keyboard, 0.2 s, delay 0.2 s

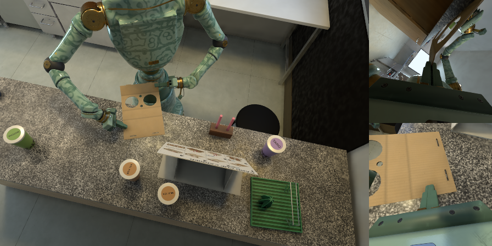R -262 1174 533, 67 74 -6, 15 -22 -96, 0. L -104 1172 803, -99 1 -16, 7 -89 -45, 2. Base. Camera 2052, 5 90 43, 100 -5 0

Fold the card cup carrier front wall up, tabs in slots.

L> r4 s4 i8 j1 x2
